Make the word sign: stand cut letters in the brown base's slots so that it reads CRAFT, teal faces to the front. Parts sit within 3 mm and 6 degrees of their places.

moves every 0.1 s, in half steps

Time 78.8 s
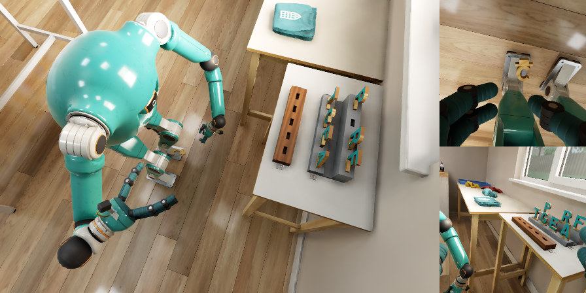C568 R455659284568507573572478435126t500425646i512574647m488574647e385720259 L469826397454589506489501401029t500524645i512477646m488477646e484726449

R500538500e506540500 L500538500e504538501
R502538499e506540500 L500540500e503540501
R502540499e507542502 L500540500e503540501
R500540500e507542502 L500538500e504540501
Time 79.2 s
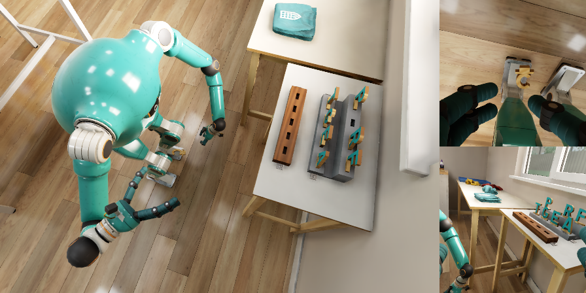C568 R456667284568508573572478435126t500425646i512574647m488574647e386729259 L470835397454589506489501401029t500524645i512477646m488477646e485735449

R500540500e507542502 L502540499e504540501
R500538500e508540499 L502538499e505540502
R500540500e508542499 L500540500e505542502
R500542500e509546501 L500542500e505544502
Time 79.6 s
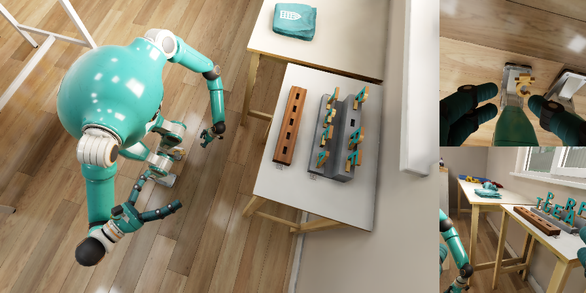C568 R456676284568508573572478435126t500425646i512574647m488574647e388739259 L470844397454589506489501401029t500524645i512477646m488477646e486744449

R500540500e508544499 L502540499e505542502
R501540502e508544499 L502540499e508542504
R501540502e510544499 L502540499e508544504
R500540500e512546498 L500542500e508544504
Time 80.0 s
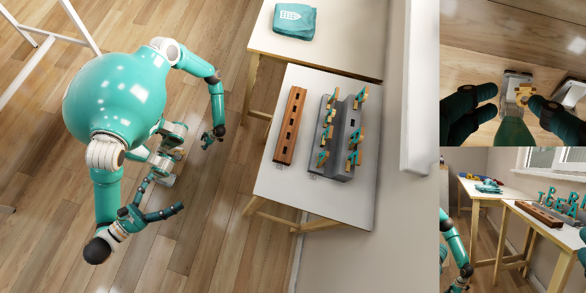C568 R456685284568507573572478435126t500425646i512574647m488574647e390749259 L470853397454589506489501401029t500524645i512477646m488477646e487753450

R497538499e516544497 L502538499e508542506
R498530501e518540490 L502530499e510540509
R498520501499500498500e517530488 L504520499e510532511
Re514516493 L502510499499500498500
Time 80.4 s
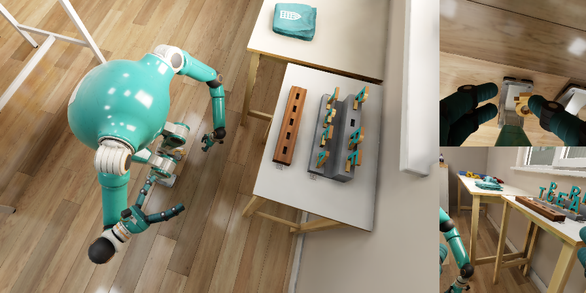C568 R455692284568507573572478434126t500425646i512574647m488574647e393757258 L470859397454589506489501401029t500524645i512477646m488477646e489762451

R498502501 L502502499
hold
hold
hold
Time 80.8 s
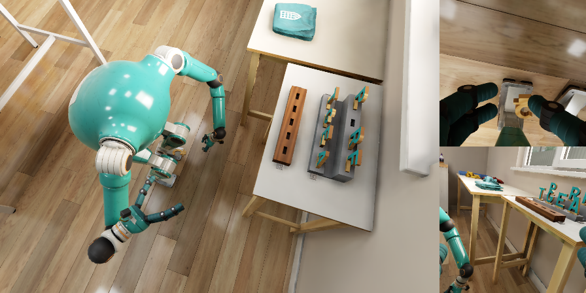C568 R455692284568507573572477434126t500425646i512574647m488574647e394758258 L471859396455589506489501401029t500524645i512477646m488477646e489762452

E500580
hold
hold
hold
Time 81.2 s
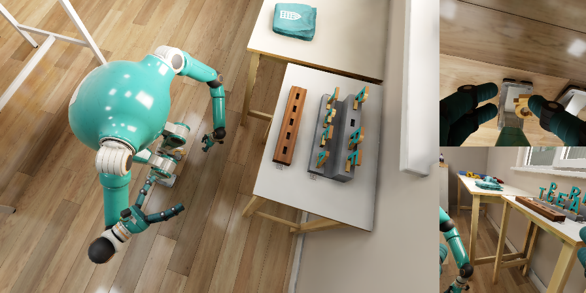C568 R455692284568507573572478434126t500425646i512574647m488574647e394758258 L471859397455589506489501401029t500524645i512477646m488477646e489762452

hold
hold
L479510501503502501500
L455520499503506503500
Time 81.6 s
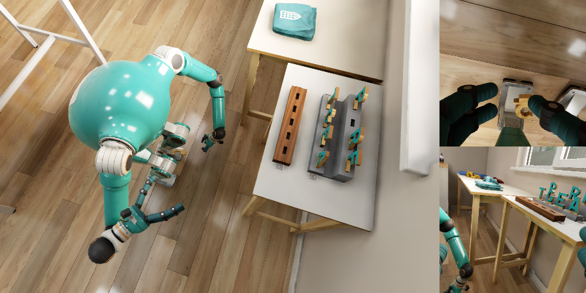C568 R455692284568507573572478434126t500425646i512574647m488574647e394758258 L469860397455589507489502401029t500524645i512477646m488477646e489763451

L434526498506512506500
L423532498508516506500
L416534498511520507500
L414534497511520507500
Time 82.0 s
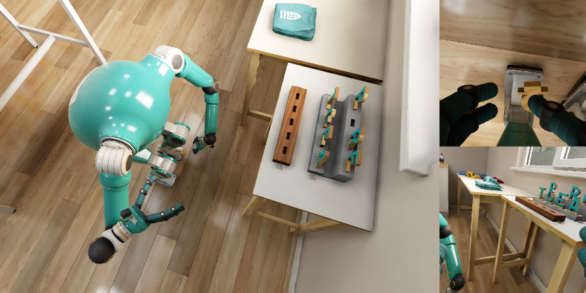C568 R455692284568507573572478434126t500425646i512574647m488574647e394758258 L455866397453587515479506402029t500524645i512477646m488477646e483769444

L414534497509518507500
L417534500508518506500
L428532500508514504500
L439528500505508502500
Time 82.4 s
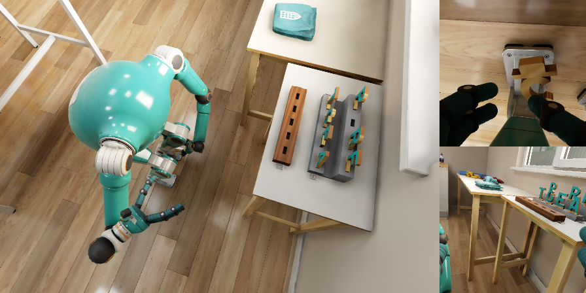C568 R455692284568507573572478434126t500425646i512574647m488574647e394758258 L435874396451582529465512407029t500524645i512477646m488477646e473775433

L454522501
L468514501
L482510502
L490506501
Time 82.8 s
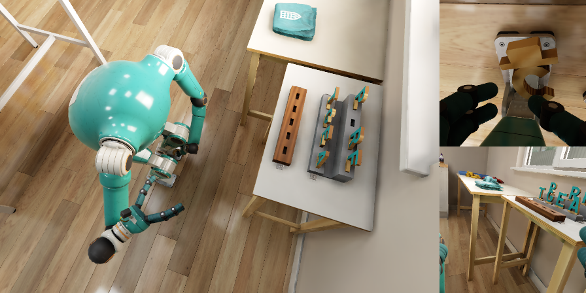C568 R455692284568507573572478434126t500425646i512574647m488574647e394758258 L427878397451582530463512408029t500524645i512477646m488477646e468777431

L496502499
hold
hold
hold
Le489502504
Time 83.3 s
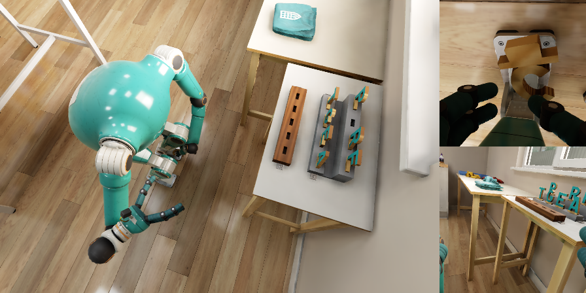C568 R455692284568507573572478434126t500425646i512574647m488574647e394758258 L427878397451582530463512408029t500524645i512477646m488477646e468777431

Le479504507
L498500501e475506509
L496504501503502503500e480508497
L492506503508502506500
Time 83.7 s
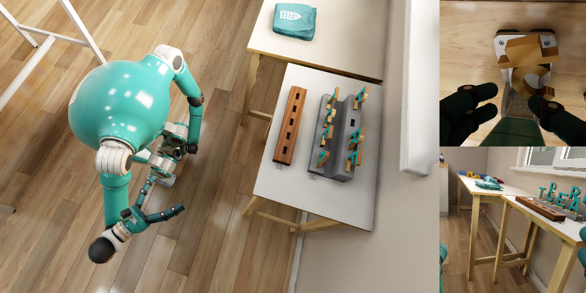C568 R455692284568507573572478434126t500425646i512574647m488574647e394758258 L427878397451581531463513408029t500524645i512477646m488477646e463779431

L490508501511500507500
L491510499510500505500
L494512502508500504500
L499512503
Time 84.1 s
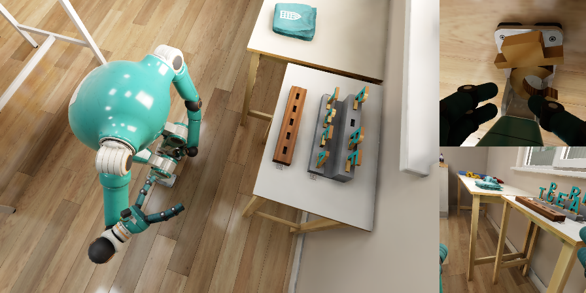C568 R455692284568507573572478434126t500425646i512574647m488574647e394758258 L425880397447577537462518409029t500524645i512477646m488477646e460779425

L500512500
L499510498
L501506504
L503502514
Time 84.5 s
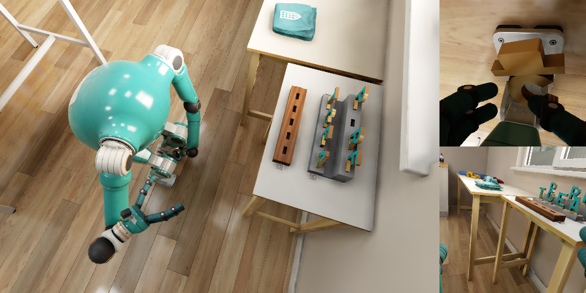C568 R455692284568507573572478434126t500425646i512574647m488574647e394758258 L425882397447577537462518409029t500524645i512477646m488477646e459779423

L503500520
L504500522
L507500525
L509500531
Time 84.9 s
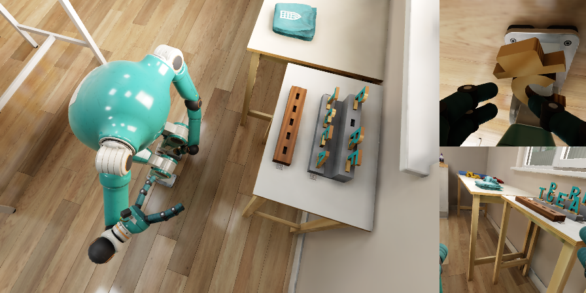C568 R455692284568507573572478434126t500425646i512574647m488574647e394758258 L426882402447577537462518409030t500524645i512477646m488477646e461779427

L512500534
L513500536
L513502536
L511502536
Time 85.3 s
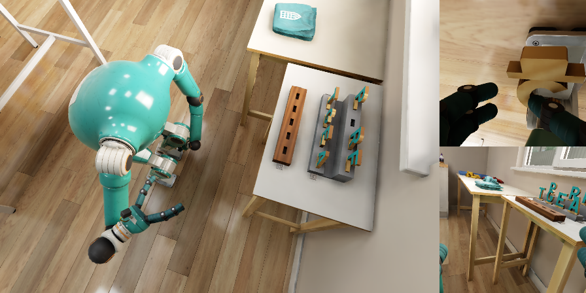C568 R455692284568507573572478434126t500425646i512574647m488574647e394758258 L428882410447577537462518409030t500524645i512477646m488477646e463779434

L514500540
L517500543e502494535
L516500539e493496534
L515500537e490498531
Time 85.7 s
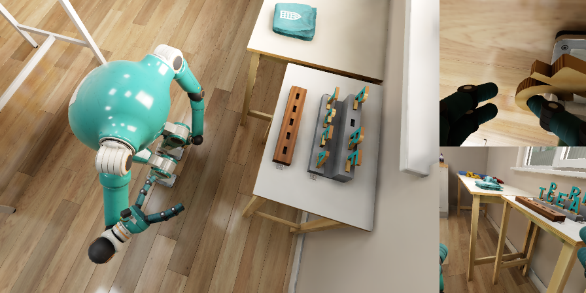C568 R455692284568507573572478434126t500425646i512574647m488574647e394758258 L432882419447577537462518409030t500524645i512477646m488477646e463777441

L515500535e493498528
L516500533e494496525
L513500531e493498524
L511500524e493498517
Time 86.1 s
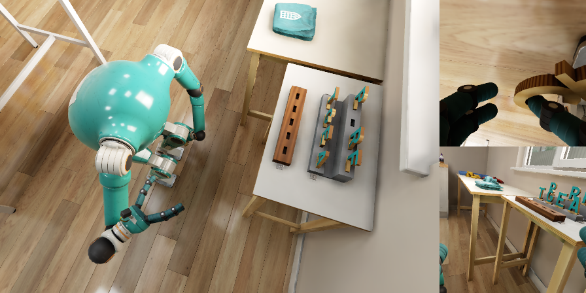C568 R455692284568507573572478434126t500425646i512574647m488574647e394758258 L435882425447577537462518409030t500524645i512477646m488477646e462777447

L507500521e492500513
L509500518e492500513
L507500513
L502500506
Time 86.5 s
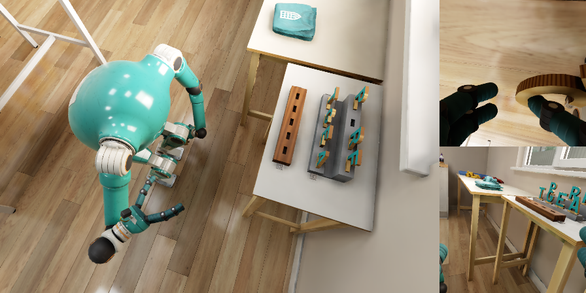C568 R455692284568507573572478434126t500425646i512574647m488574647e394758258 L437882430448577537462518409030t500524645i512477646m488477646e460776450

hold
hold
hold
Le485504499
L499500498e470506500
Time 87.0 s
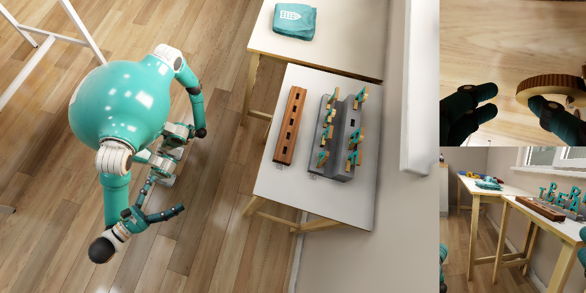C568 R455692284568507573572478434126t500425646i512574647m488574647e394758258 L437882430448577537462518409030t500524645i512477646m488477646e459777450

L497500499e466508499
Le468508499
L499500503t500495500i500505500m500505500e469506502
L502502506494496496500e476500515
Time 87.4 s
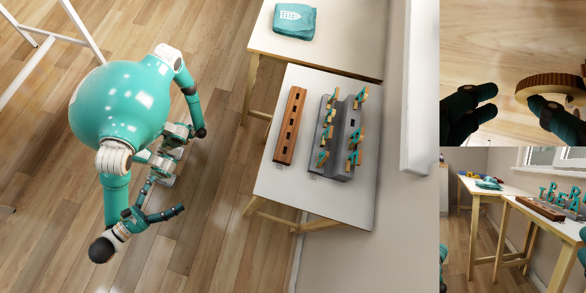C568 R455692284568507573572478434126t500425646i512574647m488574647e394758258 L437882430448577537462518409028t500523645i512478646m488478646e452778450

L503502508491492493500t500495500m500505500e475494532
L507502513487490488500t500497499m500502499e475488543
L508500516485488486500t500492497i500506498m500506498e481482553
L509500518482486485500t500487495i500510497m500510497e484478557
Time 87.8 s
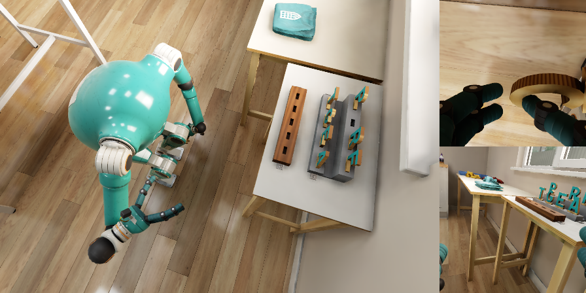C568 R455692284568507573572478434126t500425646i512574647m488574647e394758258 L438883432452584526470512405016t500517644i512483646m488484646e447775459

L509502518481484483500
L506502517479484482500t500506503i500497502m500497502
L507502519479484482500t500511505i500494503
L509504520481484483500t500512505i500494502
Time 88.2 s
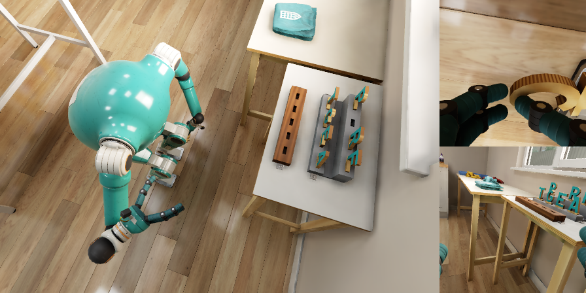C568 R455692284568507573572478434126t500425646i512574647m488574647e394758258 L440883435461592507483500402009t500512643i512486646m488486646e442770471

L511506519481484483500t500510504m500497501
L512508517483484483500t500508503i500499500
L514510514486486484500t500506502
L513510512488488485500t500503502
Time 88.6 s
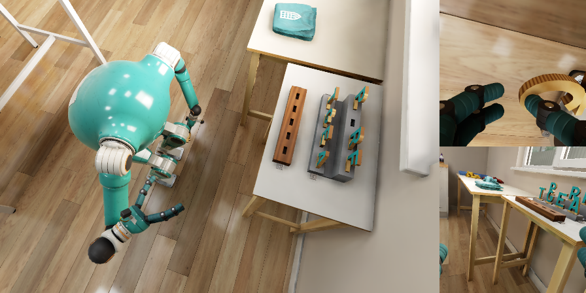C568 R455692284568507573572478434126t500425646i512574647m488574647e394758258 L441882438471595491493489401021t500521646i512483647m488484647e437765479

L510510509492492488500
L512512504t500499501
L510514503t500497500
L510514503501498497500t500496500
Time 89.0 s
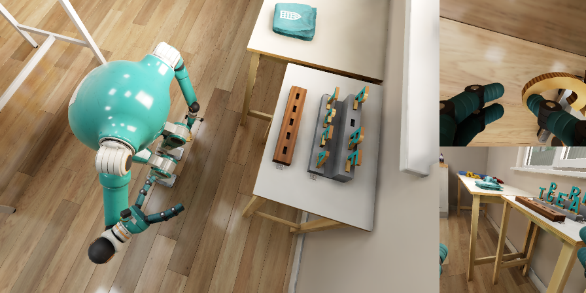C568 R455692284568507573572478434126t500425646i512574647m488574647e394758258 L442883439476596485495484401022t500523647i512483647m488484647e435763481

Lt500496500
Lt500497500
Lt500499500
hold
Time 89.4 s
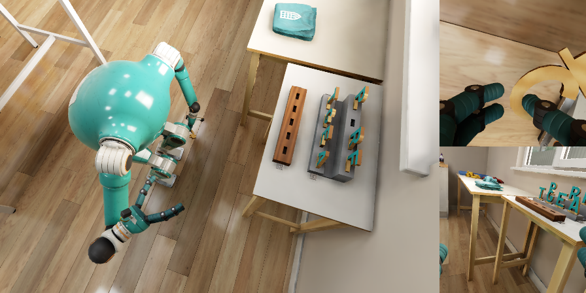C568 R455692284568507573572478434126t500425646i512574647m488574647e394758258 L443884440477596486496484401017t500518646i512483647m488484647e436764480

Lt500500499
hold
hold
hold
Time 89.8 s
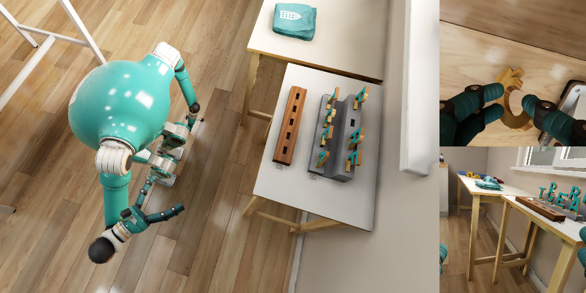C568 R455692284568507573572478434126t500425646i512574647m488574647e394758258 L443884440477596486496485401017t500518645i512483647m488484647e436764480

hold
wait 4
L503494503503510501500t500503500i500497500m500496500
L508488506504522501500t500506500i500494500m500493500
L511484500506530500500t500506500i500494500
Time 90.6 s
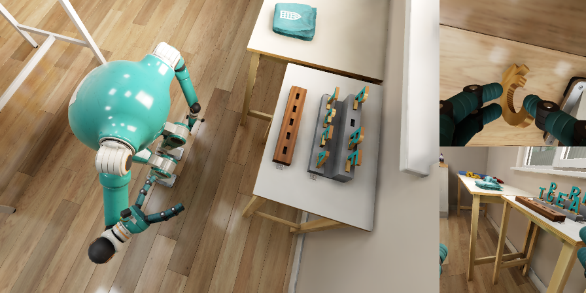C568 R455692284568507573572478434126t500425646i512574647m488574647e394758258 L444883440476596489488486402023t500520645i512481647m488481647e437764480

L507482491507534502500
L502486489507530502500
L498492488506524500500
L494494489504522501500
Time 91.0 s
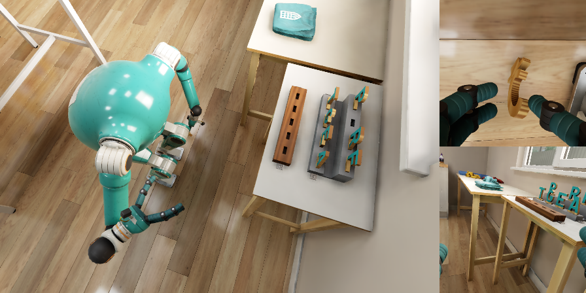C568 R455692284568507573572478434126t500425646i512574647m488574647e394758258 L444880439474597500467491406030t500524645i512477647m488477647e441764479

L493494487504522501500
L492498490504522501500
L488500489504520501500
L486502490504520501500
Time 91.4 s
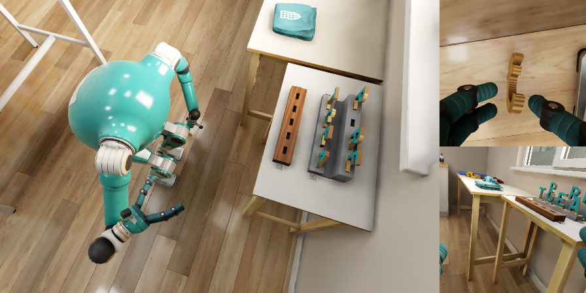C568 R455692284568507573572478434126t500425646i512574647m488574647e394758258 L442879437474596507452494412030t500524645i512477647m488477647e442766477

L487502492504522501500
L487502494504522501500
L487502494504520501500
L486504496504522501500
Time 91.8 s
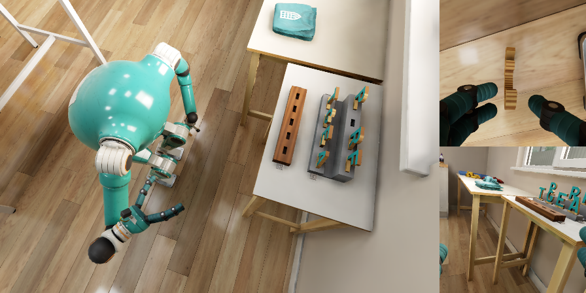C568 R455692284568507573572478434126t500425646i512574647m488574647e394758258 L440880435475596514440496420030t500524645i512477647m488477647e443768474

L487504498504522501500
L488506502507526502500
L489508504507530502500
L494508502504524501500
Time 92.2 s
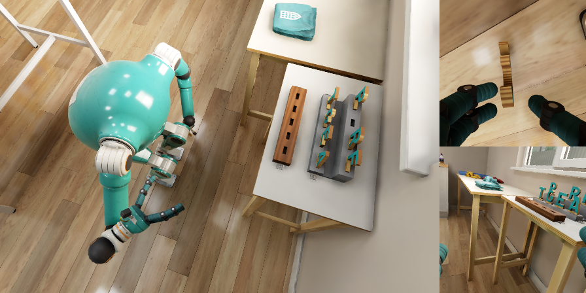C568 R455692284568507573572478434126t500425646i512574647m488574647e394758258 L437881436479595523424499435030t500524645i512477647m488477647e444770471

L500508500504516501500
L502508499
L499506498500502500500
hold
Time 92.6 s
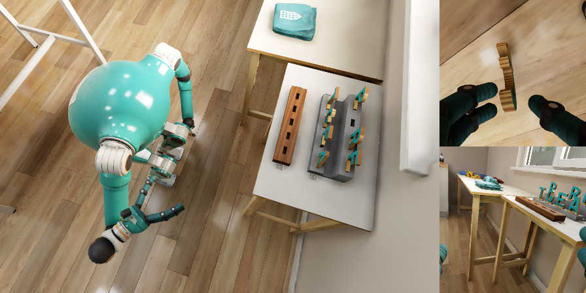C568 R455692284568507573572478434126t500425646i512574647m488574647e394758258 L436883436480594526420500441030t500524645i512477647m488477647e445771469

L500500500
hold
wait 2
Le527500499
Le549498495
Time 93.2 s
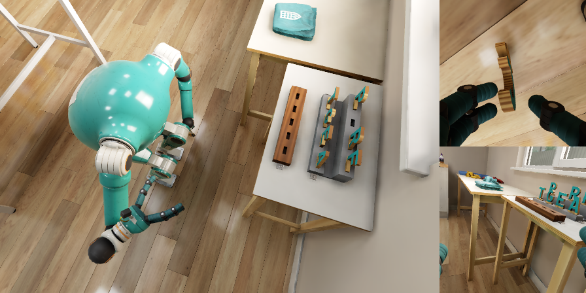C568 R455692284568507573572478434126t500425646i512574647m488574647e394758258 L436883436480594526420500441030t500524645i512477647m488477647e447771469

L504500499e552496492
L502500499500500500500e550496491
Le551498488
Le550496485
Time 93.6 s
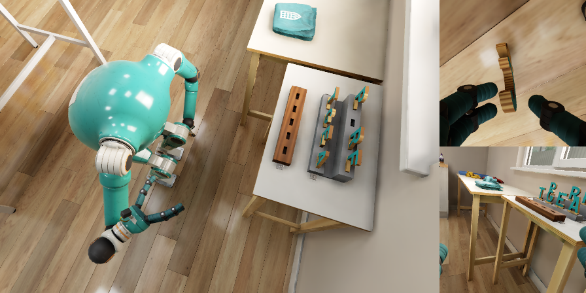C568 R455692284568507573572478434126t500425646i512574647m488574647e394758258 L436883436481594526419500441030t500524645i512477647m488477647e458771467

L502500499e546496481
L502502499497500503500e545494482
L502504499493500509500e537492491
L502504499490500514500
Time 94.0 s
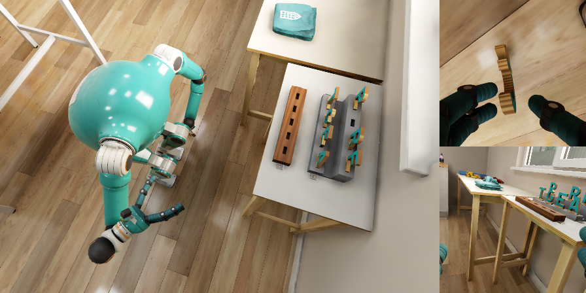C568 R455692284568507573572478434126t500425646i512574647m488574647e394758258 L436883435478595524420496441030t500524645i512477647m488477647e467769463

L499504498489500517500
L499502496490500514500
L501502497493500511500
L500502500496500506500
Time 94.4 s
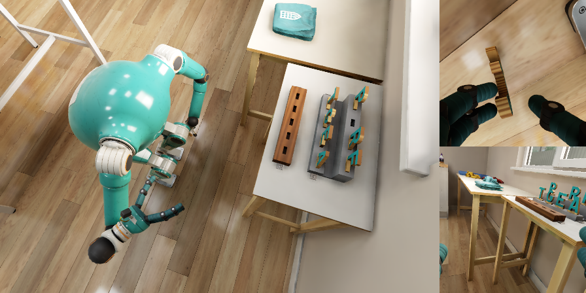C568 R455692284568507573572478434126t500425646i512574647m488574647e394758258 L436884435468593517421484441030t500524645i512477647m488477647e470768464

hold
hold
L499500498
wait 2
Lt500491500
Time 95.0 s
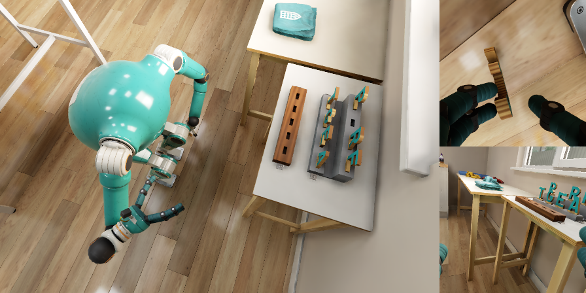C568 R455692284568507573572478434126t500425646i512574647m488574647e394758258 L436884435468593517421483442030t500524645i512477647m488477647e470768464

Lt500487497
Lt500486497
Lt500487496
Lt500488497
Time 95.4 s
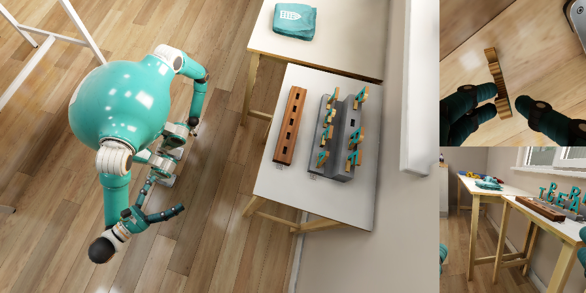C568 R455692284568507573572478434126t500425646i512574647m488574647e394758258 L436884435468593517421483442015t500509643i512477647m488477647e470768464

Lt500489496
Lt500492497
Lt500494498
Lt500493498
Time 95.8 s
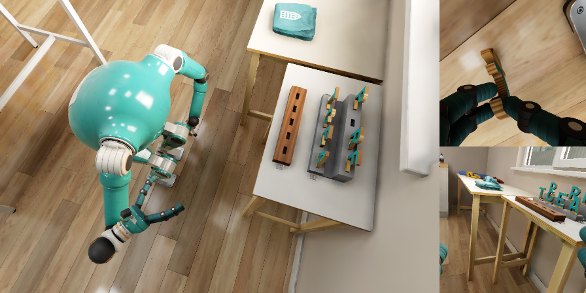C568 R455692284568507573572478434126t500425646i512574647m488574647e394758258 L436884435468593517421483442006t500499640i512477647m488475647e470768464

Lt500494499
hold
Lt500498500
Lt500502501
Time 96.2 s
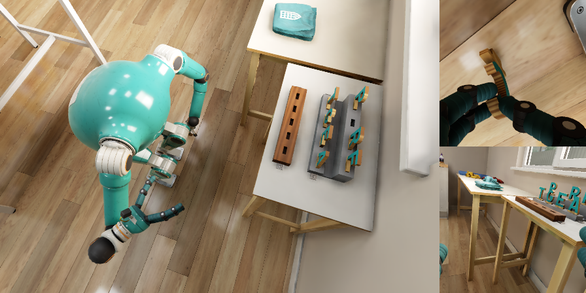C568 R455692284568507573572478434126t500425646i512574647m488574647e394758258 L436884435468593517421483442004t500496640i512477647m488473648e470768464

L503500503
L504498505
L507498508501500502500t500501497
L508498510t500501496
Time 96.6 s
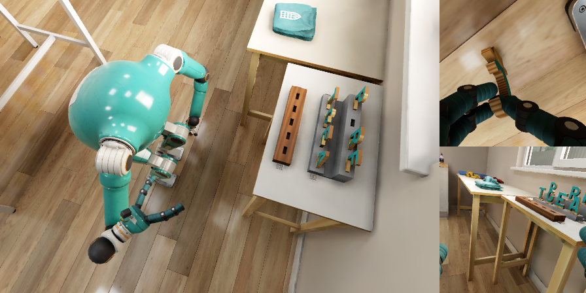C568 R455692284568507573572478434126t500425646i512574647m488574647e394758258 L437884436467593517421482442006t500498640i512477647m488474647e471767464

L513498512t500501496
L513498512
L514500514t500499501
L514500516t500495500
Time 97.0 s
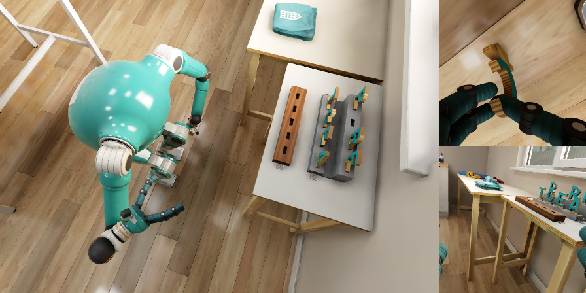C568 R455692284568507573572478434126t500425646i512574647m488574647e394758258 L440884438467593517421482441006t500499637i512477647m488476647e472766465

L514500514t500492499
L510500509t500492499
L506500506
L506500504t500499502
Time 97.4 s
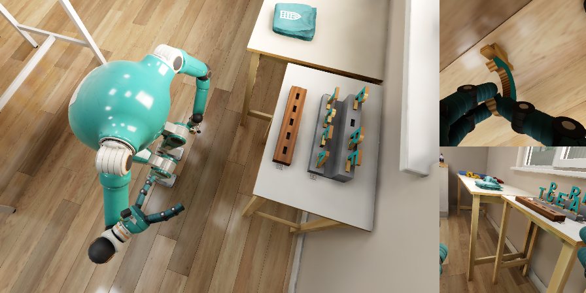C568 R455692284568507573572478434126t500425646i512574647m488574647e394758258 L442884440467593517421482441002t500493638i512477647m488473648e473765466

L503500503t500505504
Lt500509504
hold
Lt500504500
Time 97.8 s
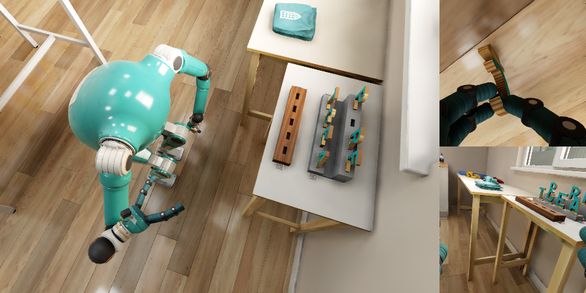C568 R455692284568507573572478434126t500425646i512574647m488574647e394758258 L442884441467593517421482442008t500501643i512477647m488475647e473765467

Lt500502499
L500502500t500497496
L500504500t500495496
hold
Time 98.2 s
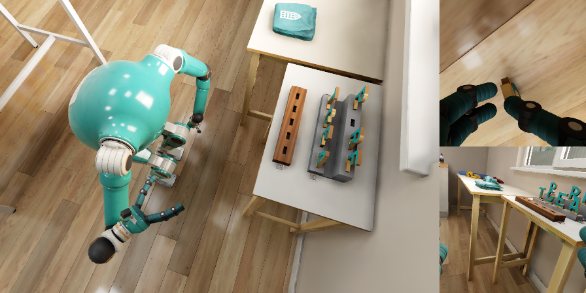C568 R455692284568507573572478434126t500425646i512574647m488574647e394758258 L442884441467593517421482442006t500499640i512477647m488476647e473765466

hold
L500500500
hold
hold
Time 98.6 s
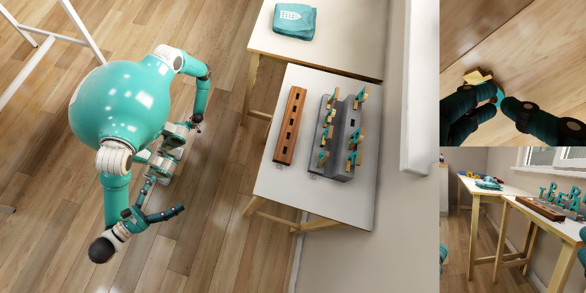C568 R455692284568507573572478434126t500425646i512574647m488574647e394758258 L442884441467593517421482442004t500497639i512477647m488476647e473765466

hold
hold
B498500500
B489500500
